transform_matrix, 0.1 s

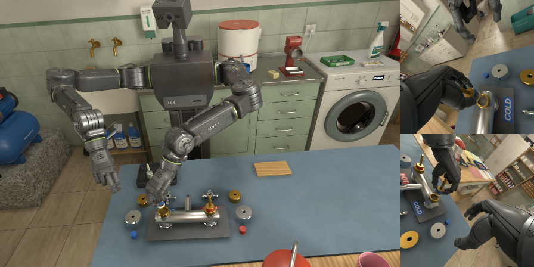R 586 -214 187, 0 0 -100, 91 41 0, 50, tips 12 8 104, 20 70 105, 6 71 105, -8 33 56, -18 33 50. L 618 -78 136, 0 1 -100, -69 72 0, 18, tips 12 -24 105, 19 -54 105, 4 -54 105, -8 -36 47, -18 -35 43. Base. Camera 1136 67 735, -82 -1 -57, 3 100 -6
right matrix: -0.413 0.911 0.003 0.586 0.911 0.413 0.004 -0.214 0.002 0.005 -1.000 0.187; gripper: 0.050; thumb: 0.012 0.008 0.104; index: 0.020 0.070 0.105; middle: 0.006 0.071 0.105; ring: -0.008 0.033 0.056; little: -0.018 0.033 0.050
left matrix: -0.722 -0.692 0.000 0.618 -0.692 0.722 0.005 -0.078 -0.003 0.004 -1.000 0.136; gripper: 0.018; thumb: 0.012 -0.024 0.105; index: 0.019 -0.054 0.105; middle: 0.004 -0.054 0.105; ring: -0.008 -0.036 0.047; little: -0.018 -0.035 0.043
base: 0.000 0.000 0.000

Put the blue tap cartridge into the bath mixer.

right matrix: -0.412 0.911 0.003 0.585 0.911 0.412 0.002 -0.214 0.001 0.004 -1.000 0.187; gripper: 0.051; index: 0.021 0.071 0.106
left matrix: -0.722 -0.692 0.002 0.618 -0.692 0.722 0.005 -0.077 -0.004 0.002 -1.000 0.131; gripper: 0.003; thumb: 0.013 -0.040 0.100; index: 0.018 -0.046 0.102; middle: 0.004 -0.047 0.102; little: -0.018 -0.034 0.043
